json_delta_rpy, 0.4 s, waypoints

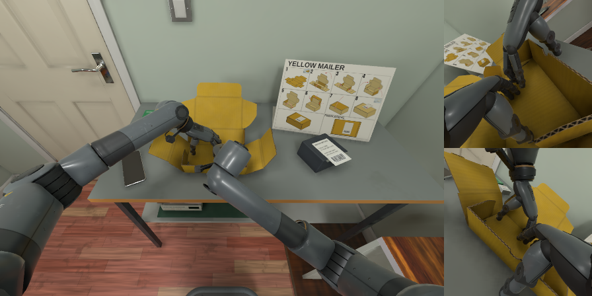R 521 8 35, 7 2 -100, 99 14 7, 96, tips 17 -13 122, 29 104 124, 6 107 125, -18 107 121. L 610 69 19, 3 -1 -100, -9 100 -1, 79, tips 17 1 124, 28 -95 125, 6 -95 125, -17 -95 121. Base. Head 0 47. Camera 125 1 555, 68 0 -73, 0 -100 0

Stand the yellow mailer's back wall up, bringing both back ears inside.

{"right": {"position": {"x": -4.7, "y": -0.1, "z": 35.0}, "rotation": {"roll": 0.1, "pitch": 0.2, "yaw": 0.0}, "thumb": {"thumb_x": -0.1, "thumb_y": 0.2, "thumb_z": 0.0}, "index": {"index_x": -0.2, "index_y": 1.9, "index_z": -0.3}, "middle": {"middle_x": 0.0, "middle_y": -0.3, "middle_z": -0.8}, "ring": {"ring_x": -0.3, "ring_y": 0.2, "ring_z": -0.1}}, "left": {"position": {"x": -0.2, "y": -0.5, "z": -15.7}, "rotation": {"roll": 1.1, "pitch": 1.0, "yaw": 0.0}, "grip": 0.88, "thumb": {"thumb_x": 0.0, "thumb_y": 0.0, "thumb_z": -1.0}, "index": {"index_x": -0.4, "index_y": 0.1, "index_z": -0.1}, "middle": {"middle_x": 0.0, "middle_y": -11.1, "middle_z": 0.7}, "ring": {"ring_x": 0.2, "ring_y": -0.2, "ring_z": 0.0}}, "base": {"forward": -0.1, "left": 0.0, "turn_left": 0.0}}
